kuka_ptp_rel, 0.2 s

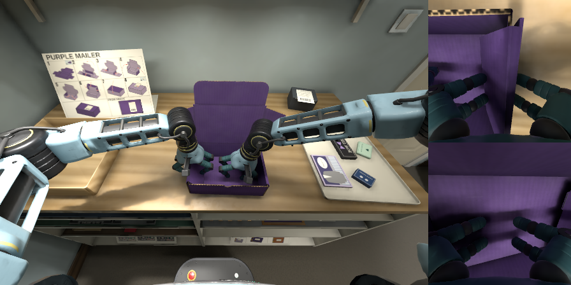R joints 111 33 -129 112 -76 44 159, 417 -71 4, 1 25 -97, 3 97 26, 36, tips 19 -26 111, 19 26 111, -19 26 111, -19 -26 111. L joints 81 34 -90 107 -97 83 161, 422 66 27, -1 -9 -100, 4 100 -9, 36, tips 19 27 114, 19 -26 113, -19 -25 113, -19 25 113. Torso joints 654. Base. Head 0 49. Camera 128 1 512, 66 0 -75, 0 -100 0

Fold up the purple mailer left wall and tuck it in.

R: GRIP(44.1)
L: PTP_REL {A1 0.13, A2 -0.60, A3 -0.69, A4 -0.37, A5 -0.61, A6 0.83, A7 0.37}
L: GRIP(32.8)
L: SET_thumb({thumb_x 0.0, thumb_y -0.6, thumb_z -1.0})
L: SET_index({index_x 0.0, index_y 0.9, index_z -1.3})
L: SET_middle({middle_x 0.0, middle_y 0.9, middle_z -1.3})
L: SET_ring({ring_x 0.0, ring_y -1.2, ring_z -1.3})
